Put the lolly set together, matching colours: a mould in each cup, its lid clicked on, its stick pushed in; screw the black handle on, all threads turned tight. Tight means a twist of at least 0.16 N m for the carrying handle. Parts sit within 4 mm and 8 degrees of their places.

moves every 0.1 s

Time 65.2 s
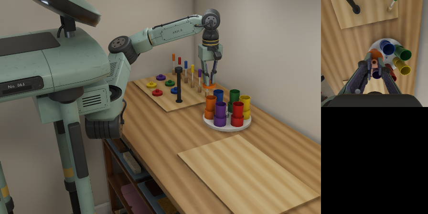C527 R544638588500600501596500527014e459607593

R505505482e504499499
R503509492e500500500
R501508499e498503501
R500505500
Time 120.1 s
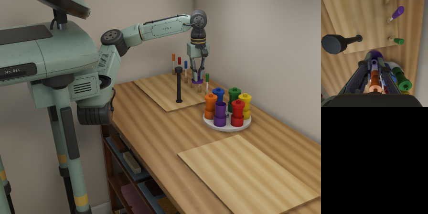C527 R535645615500600501596500527014e448605616

R524489447e525490492
R523489447e526489490
R522490448e526489489
R521490448e527488487
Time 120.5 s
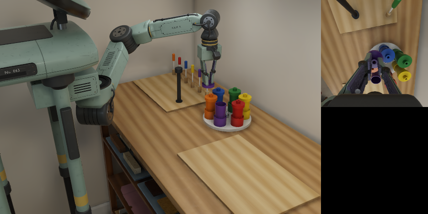C527 R544640593500600500596500527014e459601612

R520490447e528489486
R518494451e527492486
R516500456e528501490
R511508471e521514499
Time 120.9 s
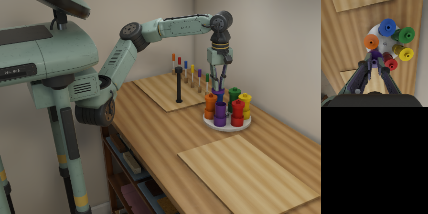C527 R551638572500600501596500527014e470598606

R505512486e511516504
R501511496
R500506499
hold
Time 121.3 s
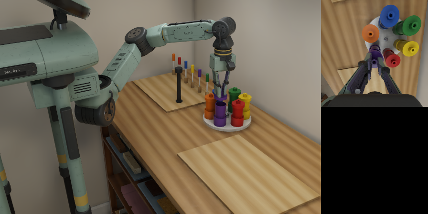C527 R552642568500600500596500527014e474602607

R500501501
hold
hold
hold
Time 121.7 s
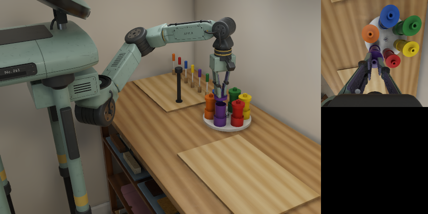C527 R552642568500600500596500527014e474602607

R501509500
R502518501
R501519501
R500514500
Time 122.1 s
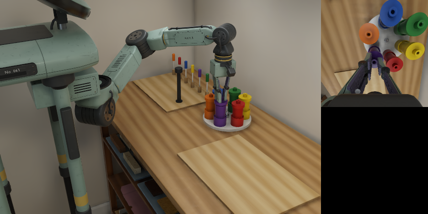C527 R553648568500600500596500527014e474605608

R500511500
R500511500
R500513500
R500514500
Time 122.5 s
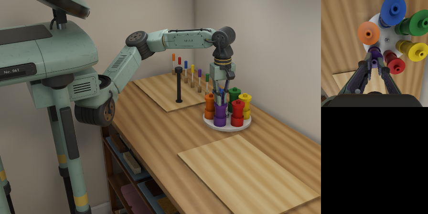C527 R552650568500600500596499527014e474607609

R500515501
hold
hold
R500502501e498497499
R500490501e498492497
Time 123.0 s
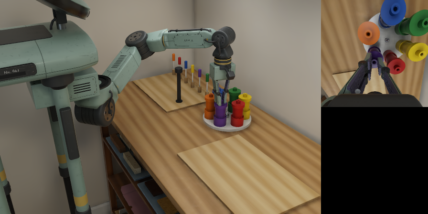C527 R553650568500600500596500527014e474606609

R500481501e500489495
R499476499
R500484499
R501492500
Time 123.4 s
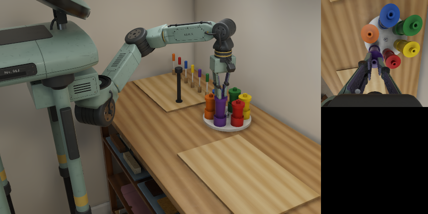C527 R552643568500600500596500526014e474603607

hold
hold
hold
hold
R500511500
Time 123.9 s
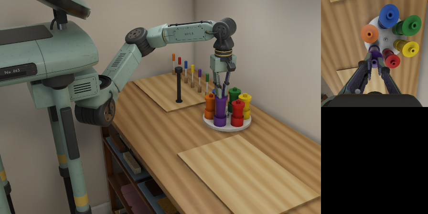C527 R553642568500600500596500527014e474602607

R500520500
R500521500
R500515500500500500512
R499507500
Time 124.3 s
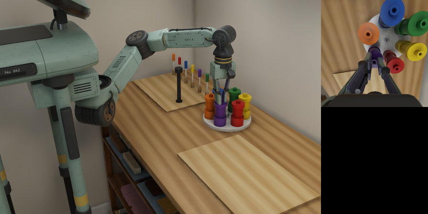C527 R553650568500600500596500527016e474606609

hold
hold
R501499500500500500504
R501487500
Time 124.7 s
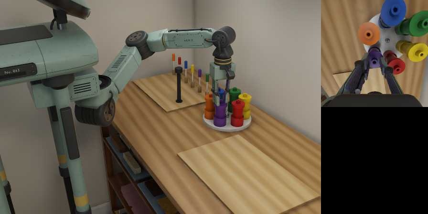C527 R552650568500600500596500527029e474606609

R500475502e498487495
R496469510e493485496
R493472522
R491478535
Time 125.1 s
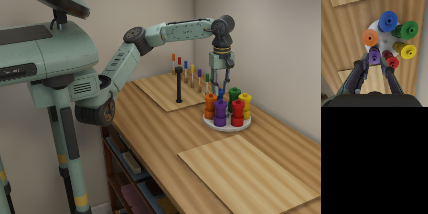C527 R551639572500600500596500526030e472601608

R488485546
R486491550e478502509
R485494553e477501508
R485496553
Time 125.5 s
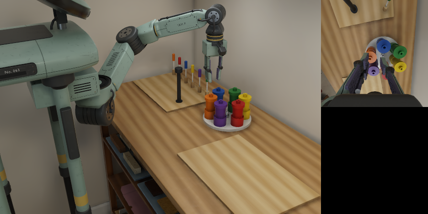C527 R547634592500600500596500527030e463602611

R486497552
R486497552
R486497552e487502504
R485497552e489501503
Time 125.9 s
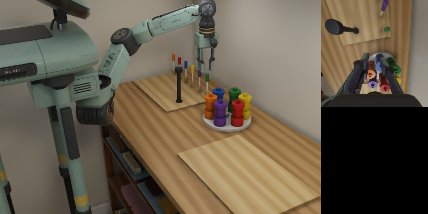C527 R542633614500600499596500527030e457604614

R486496551e493500501
R486497552e496502501
R486497552e500501500
R485497552e503501500
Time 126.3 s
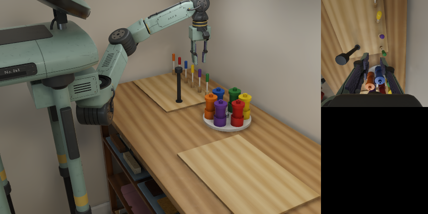C527 R537632636500600499596500527030e456605615

R486498552e507501498
R488504549e510503499
R489511544501499500500e509506500
R492518531e504509503
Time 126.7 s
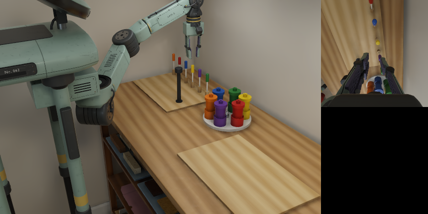C527 R532633656500600499596500527030e460606614

R496520518e499510504
R499513507e497506503
R500505502
hold
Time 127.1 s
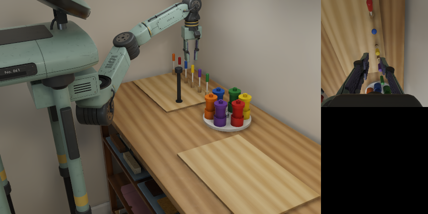C527 R531638661500600500596500527030e459609615

R501500499
hold
hold
hold
R501500499
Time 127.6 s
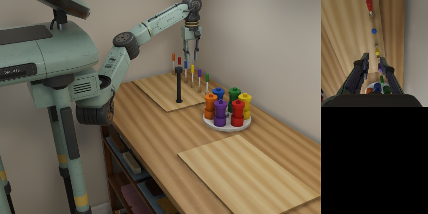C527 R531638661500600500596500527030e459609615

hold
hold
hold
hold
B500504500
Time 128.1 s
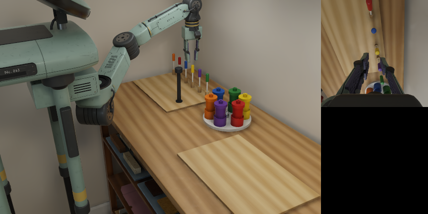C527 R531638660500600500596500527030e459609615

B501511500
B502521500
B502528500
B502534500
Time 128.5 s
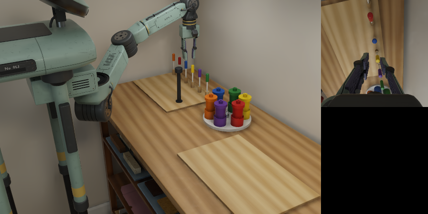C527 R528639669500600500596500527030e457609622

B503537500
R500499500 B503540500
B503540500
B503537500
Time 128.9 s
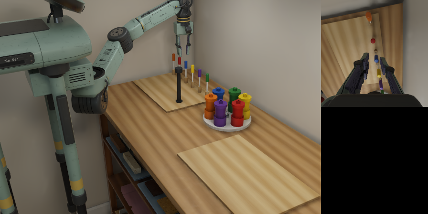C527 R522638684500600500596500527030e451609637

B502533500
B502526500
B501518500
B501509500
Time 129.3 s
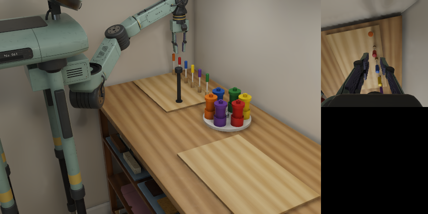C527 R518638693500600500596500527030e447609647

hold
hold
hold
hold
R500501500
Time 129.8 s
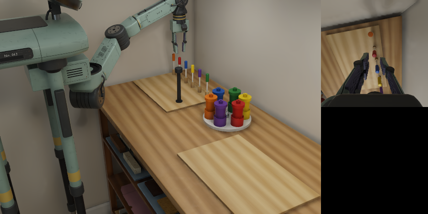C527 R518638693500600500596500527030e447609648

R501505499
R501510499
R501510500
R500506500
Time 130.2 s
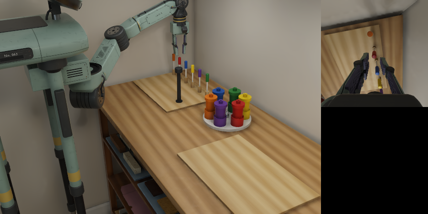C527 R518641693500600500596500527030e446610649

hold
hold
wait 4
R500501501
hold
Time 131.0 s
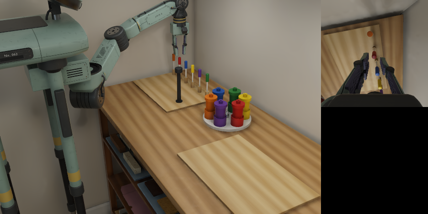C527 R518642693500600500596500527030e445611649

hold
hold
R499514501
R499527501
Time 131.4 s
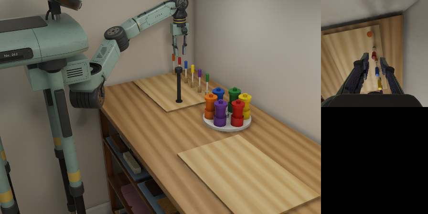C527 R518643693500600500596500527030e445611649

R499531502
R500523500
R500513500
hold
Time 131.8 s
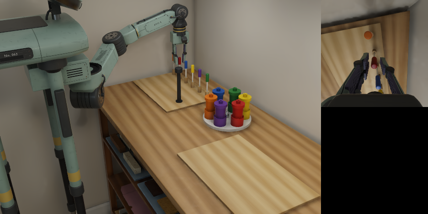C527 R518654693500600500596500527030e442617652

R500500500
R500500500500501500480
hold
R500500500500500500500
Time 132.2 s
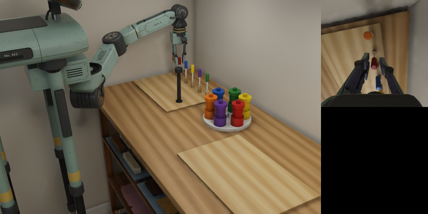C527 R518654694500600500596500527024e442617652

hold
hold
hold
hold
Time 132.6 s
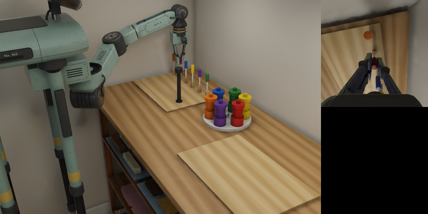C527 R518654693500600500596500527013e442617652

R500500500500500500497
R500500500500500500497
R500500500500500500497
R500500500500500500497
R500500500500500500497
R500500500500500500497
R500500500500500500497
R500500500500500500497
R500500500500500500497
R500497500500500500497e501495499
R500485500500500500497e503489496
R500470499500500500497e509484494
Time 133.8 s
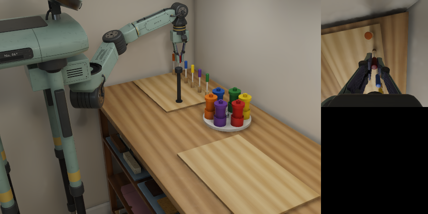C527 R518650694500600500596500527013e442615651

R501462495500500500506e509481492
R502462488e507480492
R504468474e499483494
R506476461e492488497
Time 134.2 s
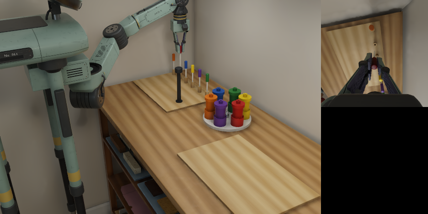C527 R519636686500600500596500527013e444608648

R509484451e489491498
R511490447e493495499
R513493446e497495498
R514494446e501493497
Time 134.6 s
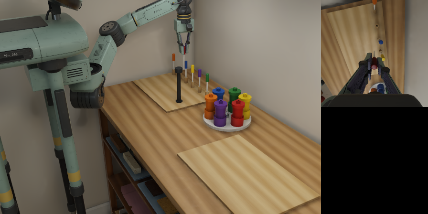C527 R523631664500600501596500527013e441605648

R515495446
R516495447
R518494447
R520494447e518492492
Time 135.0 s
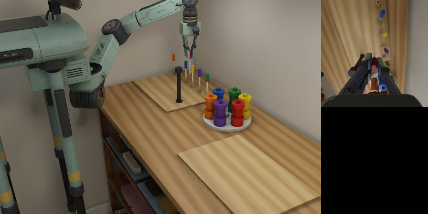C527 R529629642500600501596500527013e445602646

R521494447e520490490
R521494449e522489488
R523494449
R524494449
